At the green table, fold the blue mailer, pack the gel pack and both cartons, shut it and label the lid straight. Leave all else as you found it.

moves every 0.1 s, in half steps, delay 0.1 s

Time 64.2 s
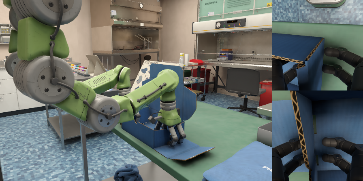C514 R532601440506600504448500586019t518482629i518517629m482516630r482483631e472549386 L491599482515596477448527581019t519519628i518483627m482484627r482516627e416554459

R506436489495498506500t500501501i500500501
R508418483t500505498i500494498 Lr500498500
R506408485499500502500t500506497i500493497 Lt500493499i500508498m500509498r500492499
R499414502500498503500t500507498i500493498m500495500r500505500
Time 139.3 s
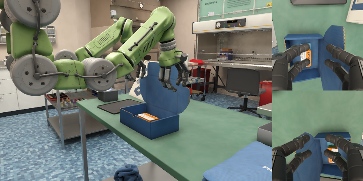C514 R538544450524596516415529456030t519477646i518523646m482521646r482478645e468525404 L499545511520597513580476554032t518524647i518476646m482476646r482524646e422520480

R555490561500490493500i500498500m500499500r500501500 L541486568507498490500t500497499i500504499m500504499r500496499
R556516545505498494500t500505499i500492498m500491498r500508498 L550514550503498492500t500494498i500508498m500508498r500492498
R536540525505504496500t500504500i500496500m500497500r500503500 L536538522502498494500t500496500i500504500m500504500r500497500
R510550507504506498500t500504500i500497501m500497501r500502501 L513550502501496496500t500497501i500503501m500503501r500497501
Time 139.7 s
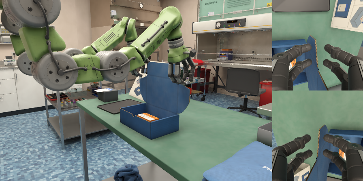C514 R550542465527595518421533449022t519480646i518518645m482517645r482482645e478521414 L508542527527594518577467555023t518520645i518481645m482481645r482519645e428519487

R494546498503506500500t500503501i500498502m500498502r500501502 L499546492500492497500t500498501i500502501m500502501r500498501
R492534497504508501500t500504501i500497501m500497501r500503501 L495536494500492497500t500496501i500504501m500503501r500497501
R496520499t500503499i500496499m500496499r500503499 L497520498t500498499i500503499m500503499r500498499
Rt500508497i500488495m500488495r500512496 L498508499498498499500t500494498i500508497m500508497r500492497
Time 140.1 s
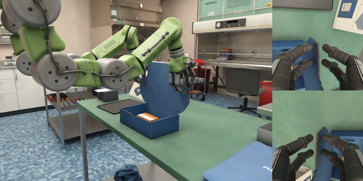C514 R550551465528594519418533453015t519485647i518516647m482515647r482484647e477526413 L509552527528594519574466558016t518516647i518484647m482484647r482517647e427525486

Rt500501500i500499500m500500499r500501500 Lt500498500i500502500m500502500r500499500
Rt500498501m500503501 Lt500496499i500505499m500505499r500496499
Rm500505502 L498498499t500495498i500507498m500507498r500493498
Lt500502501i500497501m500497501r500501501
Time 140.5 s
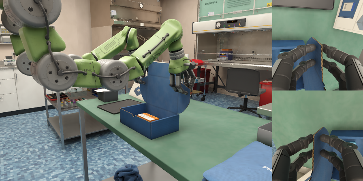C514 R551552466528594519418533454011t519486646i518513646m482513646r482487646e477527413 L509552527528594519574466559006t518512645i518489645m482489645r482512645e427526486

R495496496
R495496496 Lt500505502m500494502r500505502
Lt500502501m500497501
Lm500499500
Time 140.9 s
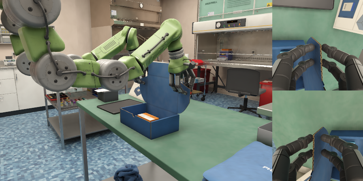C514 R550552465528594519418533454013t519485646i518514647m482515647r482486646e477527413 L509552527528594519574466559013t518515647i518486646m482485647r482514646e427526486

hold
Lt500499499m500501500
R495496496503508500500t500505500i500495500m500495500r500504500 L497498498498492499500t500493499i500505500m500505500r500496500
R492496497508522503500 L495496494494478495500
R491498496510532507500t500505500i500494500m500495500r500505500 L493496492490468493500t500495500i500505500m500505500r500496500
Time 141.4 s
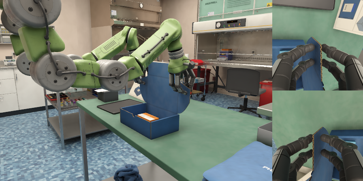C514 R550552465528594519416534458009t519488647i518512647m482513647r482487646e477528413 L509552527528594519571467562008t518511646i518487647m482487647r482513646e427526486

R491498496510536507500t500499500i500494500r500505500 L494496491490464493500t500501500i500505500m500501499r500495500
R490498497510538507500i500494500m500499500 L493496490490464493500t500501500i500505500m500501499
R488498496512536507500m500499499r500505500 L493498490489464492500i500505500r500495500
R487498498512536507500t500505498i500497498m500495498r500502499 L493498490489464492500t500497499i500501500m500503499r500499500
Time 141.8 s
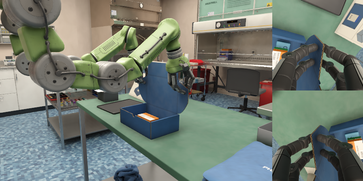C514 R548551465528594519406531484004t519485648i518505647m482513648r482492647e476529413 L508551525528594519550468580004t518513648i518493647m482486647r482508646e427527486

R485498496512536507500t500509497i500494496m500489496r500506497 L492498487489464492500t500493497i500505497m500509497r500495498
R485498496512536507500t500513495i500490494m500484493r500510494 L492498487490464490500t500489495i500509494m500515494r500491495
R486498499512536507500i500490495m500483493r500510495 L492498487490464490500t500487494i500511494m500516493r500489494
R486498499512536507500m500484493 L492498487490464490500i500509496
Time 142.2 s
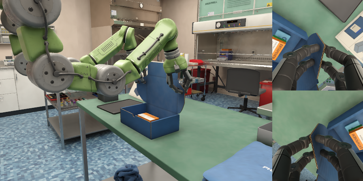C514 R546551464529594520404528508000t519487647i518502645m482512647r482495645e474531412 L507551523529594519529472592000t518512647i518497645m482487647r482504645e426529485

R484498501514536505500 L495498486490464490500t500489496r500492496
R485498504514536505500 L498498486490464490500m500514494
R485496504512536507500 L496496485488464489500
R485496504512536507500 L498496486488464489500
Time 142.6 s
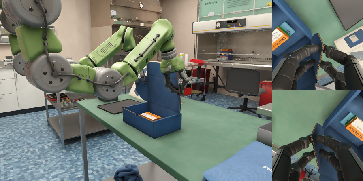C514 R544551464531593520410521539000t519488647i518502645m482510647r482495646e472534412 L506551521530593521498479598000t518511647i518497645m482489646r482504645e425532483

R486498505515534506500m500487494r500511495 L498498486488464489500
R488498506515534506500 L501498486488464489500m500512495r500490495
R487498508514536505500 L501498486488464489500
R487498508514536505500 L501498486490464490500
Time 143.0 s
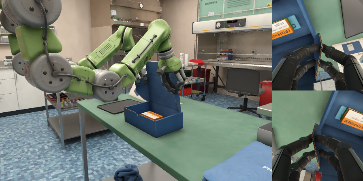C514 R541551465531593521423512562000t519488647i518502645m482509647r482494646e471535412 L506551518531593521471488595000t518511646i518496645m482490646r482505645e424534482

R485498506515534506500 L501498486490466490500
R485498506515534506500 L502498484488466489500
R485500506514534508500 L501498486488466489500
R484500505515534506500m500489495r500513493 L499500484490466487500
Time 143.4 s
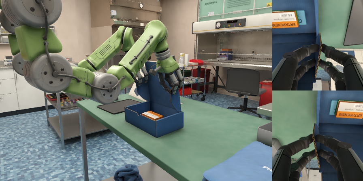C514 R539551467533592522441502581000t519488646i518502645m482508646r482494646e470537412 L506552515532592522447498585000t518510646i518496645m482491646r482505646e425535481

R481502506516534505500 L499502482490466487500
R472510497516526499500 L487510478495474486500e475520484
R460522483512510491500r500511494 L467522470505490484500t500491496i500511494m500509496r500488494
R452532471510498483500 L454532465512502481500
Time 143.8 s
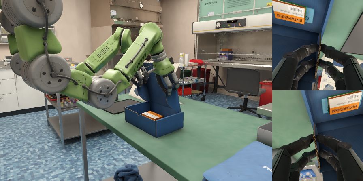C514 R535553467536590524460492591000t519489646i518503645m482508646r482494646e467541411 L505553512535590525430508571000t518510646i518496646m482491646r482506646e422538479

R450536467511494478500 L452534464516506482500
R454538471511490476500 L457538470518508483500r500489494
R465544476509488474500i500489494m500491496 L465542476520512483500
R476536485506490479500 L476536482517510488500
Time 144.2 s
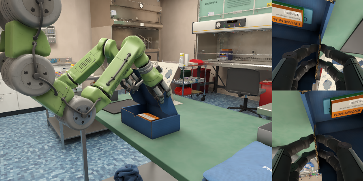C514 R526560461549581532455492589000t519489646i518503646m482507645r482493645e452553399 L496560506548581533434509575000t518510646i518495645m482491645r482505645e405550472

R488522493i500488494m500493497 L487522490509506494500
L498510496i500512494m500507498r500489496
hold
R498506503499498502500
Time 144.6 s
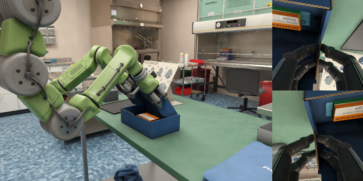C514 R524563459554576535452493587000t519489646i518503646m482507645r482493645e444557392 L494563505554576537437507577000t518510646i518495645m482492645r482506645e395554469

hold
hold
Lt500493497i500510495m500505498r500491496
L503504500500504503500t500497499i500504498m500502499r500496499
Lt500501500i500499500m500499500r500501500
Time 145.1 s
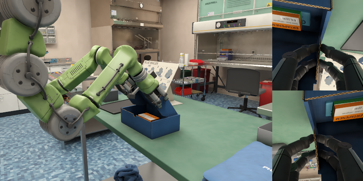C514 R524563459554576536452493587000t519489646i518503646m482507645r482493645e444558392 L494563504554576537437507577000t518510646i518495645m482492645r482506645e395554469

Ri500487493m500494498r500512496 L501500498502504504500t500501500
L487484490503504502500t500502500i500498500m500498500r500501500
L469466484506506502500t500499500i500500499m500499500r500499500
L454454495510512503500t500501499i500497500m500497500r500501499
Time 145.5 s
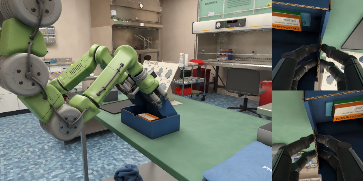C514 R524563459554576536452493587000t519489646i518503645m482507645r482493645e444557392 L492561503554576537439505579003t518513647i518494646m482491645r482510646e395554469

L445454514512518507500t500508499i500488501m500491501r500508500
L444464538515522514500t500510500i500485502m500488501r500513501
L449472555518526516500i500487501r500511501
R499504502 L465472546518528516500
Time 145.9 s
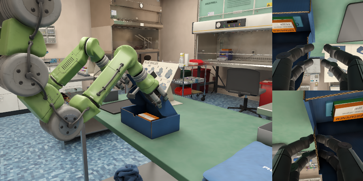C514 R524563459554576536452493587000t519489646i518503646m482508645r482493645e444557392 L481553508554576536451494587022t518521646i518482647m482481646r482518646e389552468

L481468526518528513500
L492466511519528512500
L498466503520528510500
L501464498520528510500
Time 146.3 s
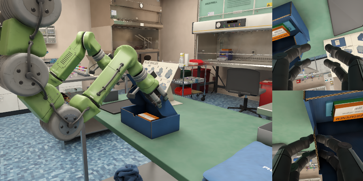C514 R524563459554576536452493587000t519489646i518503646m482508646r482494645e444557392 L478546513555576535471478593028t518522647i518478647m482478647r482522646e389549469

L500464497520528510500
L500464497520530510500
L501468496520528510500
L504470491519528512500
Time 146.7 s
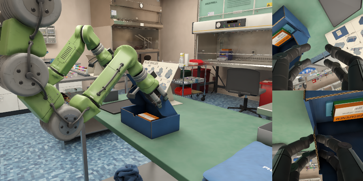C514 R524563459554576536452493587000t519489646i518503646m482508646r482494645e444557392 L478538513557575534494462592028t518522647i518478647m482478647r482522646e391546470

L508472483519528512500
L511478476522528511500
L513484470522526511500
L516488462520526513500
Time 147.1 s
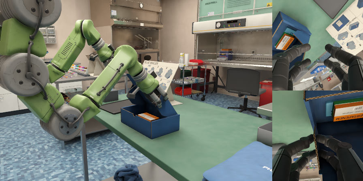C514 R524563459554576536452493587000t519489646i518503646m482508646r482494645e444557392 L480533509557574534516449585028t518522647i518478647m482478647r482522646e393542470

L520492457520526513500
Ri500486492m500493498r500512495 L520494453522526514500
L520496453522526514500
L520496453520526513500
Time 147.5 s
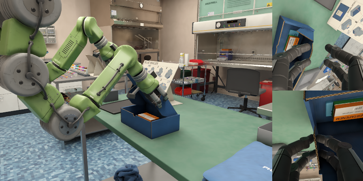C514 R524563459554576536452493587000t519489646i518503645m482508646r482494645e444557392 L484532499556575535536439571028t518522647i518478647m482478647r482522646e395540469

L520496453520524513500
L520494453522524514500
L521496451520526513500t500497500i500503500m500503500r500498500
L530506457517522510500t500497499i500503499m500503499
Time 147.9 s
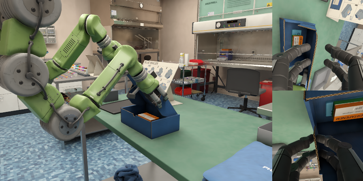C514 R524563459554576536452493587000t519489646i518503645m482508646r482494645e444557392 L489531489555575537554434552028t518522647i518478647m482478647r482522646e397537467

L535518466512514507500t500494498i500509498m500508498r500492498
L538528476505508504500t500499500i500501500m500500501r500501500
L535530484t500498499i500504499m500503499r500497499
L520518493t500501501i500498501m500499501r500501501
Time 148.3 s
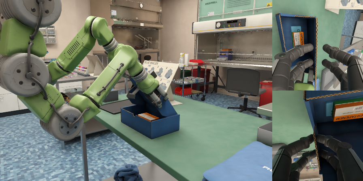C514 R524563459554576536452493587000t519489646i518503645m482508646r482494645e444557392 L497535482555575537562434542019t518518646i518483646m482482646r482518646e402536465

Lt500499500i500503500m500504499r500496500
L497500500t500495499i500508498m500508498r500492498
Lt500501501i500498501m500498501r500501501
Lt500500501i500500501m500499501r500500501
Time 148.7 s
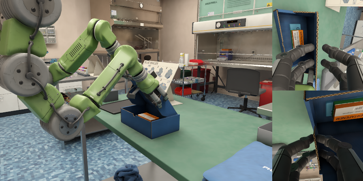C514 R524563459554576536452493587000t519489646i518503645m482508646r482494645e444557392 L499537482555575537562433542012t518515645i518487645m482487645r482514645e403537465

L500502503t500498501i500502501m500502501r500498501
L502506507t500495500
L503506510t500495500i500505500m500504500r500496500
L501506508t500495500i500504500m500504500r500496500
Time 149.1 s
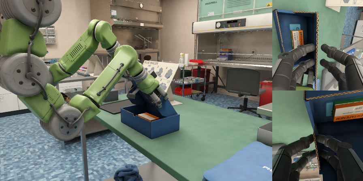C514 R524563459554576536452493587000t519489646i518503645m482508646r482494645e444557392 L499538482555575537562434542010t518514647i518488646m482487646r482513646e403538465

L499504504500502500500t500495500i500499500m500504500r500496500
Rt500508497i500490495m500494498r500508496 L499500502t500495500i500499500m500504500r500496500
Rt500503499i500496498m500498499r500503499 Lt500495500m500499500r500496500
R498504503497498500500t500499500i500501500m500501500r500499500 Lm500499500r500496500
R499504504t500499500i500501500m500501500r500499500 Lt500499499i500502499m500504498r500499499
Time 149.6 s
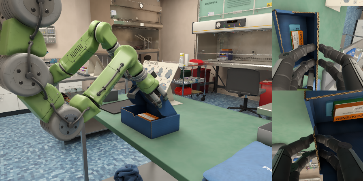C514 R524563459554576536452493587000t518489647i518503645m482509646r482494645e444557392 L499539483555575536562434541002t518507647i518489646m482490647r482508646e403538465

R498500503497496500500t500498500i500502500m500502500r500499500 Lt500496498i500508497m500511496r500495497
R484482491498494496500t500498500i500503500m500503500r500498500 Lt500493496i500513495m500515494r500490495
R472462477498494493500i500502500 Lt500491495m500514494r500488494
R480458457495494496500t500493499i500512500m500508500r500491500
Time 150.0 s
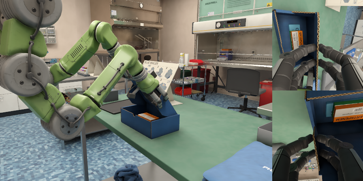C514 R523562459554576536450495586004t518486647i518506646m482511646r482491646e444557391 L500539484555575537562434541000t518506646i518491646m482492646r482506646e403538465

R500464443490494503500t500488500i500517501m500513501r500485501 Li500509496
R533480435486494512500t500484500i500521501m500517500r500481501 Lt500492496r500489495
R564494438482494517500t500483500i500521501m500519499r500481501
R584506478483498520500t500483500i500520500m500518499r500481500
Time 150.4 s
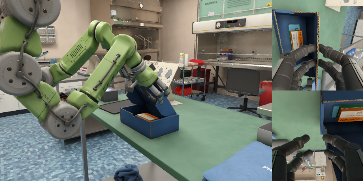C514 R522555450552578535446498584026t518476647i518518646m482522647r482481646e445555391 L499539483556575536562434541000t518506646i518491645m482492646r482506645e403538465

R590510523484500521500t500483500i500520500m500518500r500481500 L500502500501500498500
R592512551484500521500t500483500i500519500m500517500r500481500 L495506496505500494500e480510500
R587514560484500521500t500488500i500515500m500513500r500485500 L489512494508498489500e464518498
R575518571487500520500t500494500 L486514492511500486500
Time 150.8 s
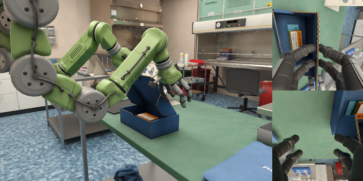C514 R542558449536590525444500583078t518452647i518546647m482547647r482455647e465546401 L499539483557573538561432540000t518506646i518492645m482492646r482506645e402539465

R559522579487500520500 L486516492510500483500
R530528590490500520500 L488516493510500483500
R501534598494500521500 L488514493511500486500
R482538601496498522500 L492510494506500492500
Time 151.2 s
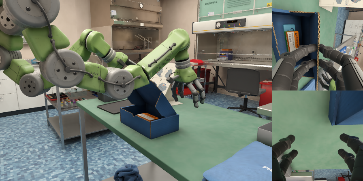C514 R554562462522596517444499583092t518446647i518554647m482554647r482446647e483533415 L497541482564564542553423536000t518506646i518492645m482492646r482506645e393544465

R476538599497498520500 L497506498
R472540594497500518500
R468542586500500517500
R463542567503500512500
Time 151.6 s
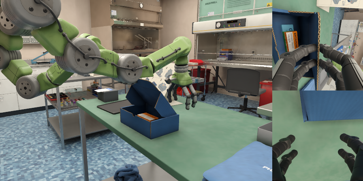C514 R551571484505599512445492583092t518446647i518554647m482554647r482446647e489522428 L496542481567559545549419533000t518506646i518492645m482492646r482506645e390545465

R459544549507500508500
R456548535509500504500
R460544527509500504500
R474526515
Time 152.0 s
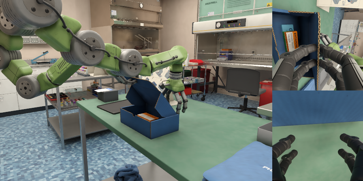C514 R543581496497599516445485582092t518446647i518554647m482554647r482446647e488521433 L496542481567559544549420533000t518506646i518492645m482492646r482506645e390545465

R488508506
hold
hold
hold
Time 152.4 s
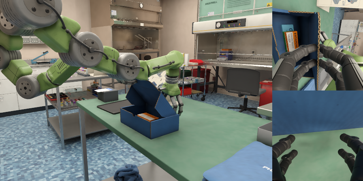C514 R539584498496598518446483582092t518446647i518554647m482554647r482446647e487523433 L496542481567559544549420533000t518506646i518492645m482492646r482506645e390545465

hold
R500500500
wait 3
R494498498 L494512501505500494500t500487494i500513495m500516493r500484492
R489498494 L490522497510500487500t500486493i500514494m500517492r500483491
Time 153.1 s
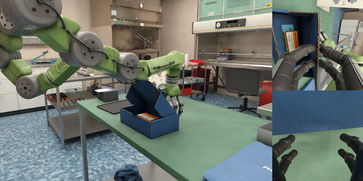C514 R540585498496598518446483582092t518446647i518554647m482554647r482446647e487523433 L496542481567559544549420533000t518506646i518492645m482492646r482506645e390545465

R485500494 L488528496507500490500m500518492r500482491
R486498495 L491526496
L497530498
L502534501
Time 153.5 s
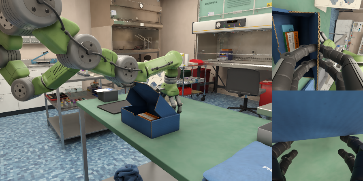C514 R538584497496598518445483582093t518445647i518554647m482554647r482446647e485525432 L495545481571553547544415529000t518506646i518492645m482492646r482506645e384548466

Rt501501499 L506538505t500487494i500516492m500518491r500483492
L512542507
L514542508
Rt501501500 L514536508t500491496i500513494m500515494r500488495
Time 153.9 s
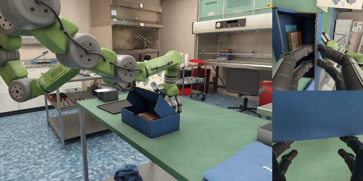C514 R538584497497598519445483582092t518446646i518553647m482554647r482446647e485525432 L493550480571553547544415529000t518505646i518491645m482492646r482505644e381549467

Ri500502499 L508536503t500498499i500507497m500508497r500496499
Rt501501500 L504540501t500503501i500504498m500504498r500500501
L500544497t500504501i500505497m500504497r500501501
L498548496t500503502
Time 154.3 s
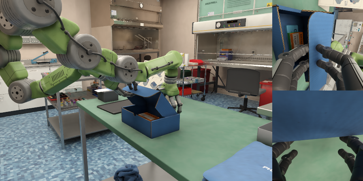C514 R538584497496598518445483582091t518446646i518553647m482554647r482446647e485525432 L495555481572552547543414529003t518503644i518484648m482486649r482505643e380551467

L500550497497500508500t500504503i500507497m500506497r500502503
Ri500503499 L500548497t500509503i500506496m500505496r500506503
L503540500494500508500t500516505i500505495m500505495r500513505
Rt502500501i500503500 Lt500520506i500506495r500517507
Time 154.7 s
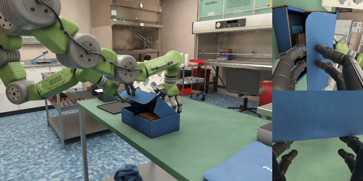C514 R538584497497598518445483582091t518446646i518553646m482554647r482446647e485525432 L493561480571551548542414529008t518502641i518478649m482478650r482504641e377552468

Lt500518506i500507495m500508495r500516507
Ri500503500 Lt500507503i500502499m500503499r500507504
Lt500494498i500503499m500503499r500497499
Rt500501500 Lt500486496i500509498m500509498r500486495
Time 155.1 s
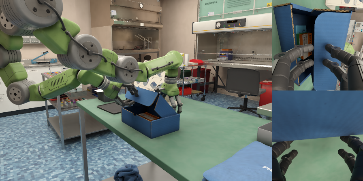C514 R538584497496598518445483582093t519446647i518555647m482554647r482446647e485525432 L494564480570554546545416530023t518523648i518484644m482484645r482520647e378552468

Lt500483493i500516494m500516494r500479491
Lt500488495i500513495r500483493
Lt500496499i500505499m500505498r500495499
Rt499500500 Lt500502502i500498502m500499501r500502502
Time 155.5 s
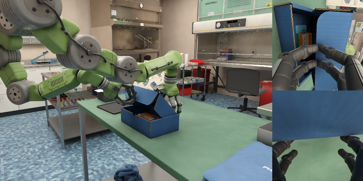C514 R538584497496598518445483582093t519446647i518555647m482554647r482446647e485526432 L494564480570554546545416531000t518507642i518494641m482493642r482505641e378552468

Rt499500499i500501500 L499496502499500504500t500503502i500497502m500498501r500503502
L497486500491500516500t500509502i500491502m500492502r500509502
L493476500482502527500t500518503i500482503m500483503r500519504
L492470497479502532500t500521502i500478503m500478503r500523503
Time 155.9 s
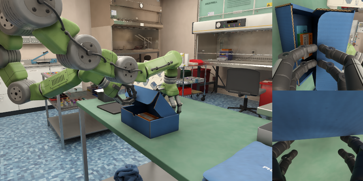C514 R537584497496598518445483582093t518446646i518555647m482554647r482446647e485526432 L493563480567559545549419533004t518510644i518490644m482490644r482508643e380551467

L494466498479502532500t500516501r500521502
L497462500479500532500t500508500r500516501
L502458501479500532500r500512501
L504454501479500532500r500508501
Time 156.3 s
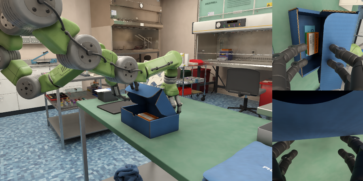C514 R537584497496598518446483582093t518446646i518555647m482554647r482446647e485526432 L492557480552578534566438543046t518532646i518470647m482470646r482531646e392545466

Rt500500501 L506450502479500532500
Ri500501500 L510440507479500532500t500499500i500502500m500502500r500499500
Ri500499500 L520434513480500530500t500495500i500508499m500508499r500491499
Ri500499500 L539442524481500528500t500491498i500513497m500513497r500485497
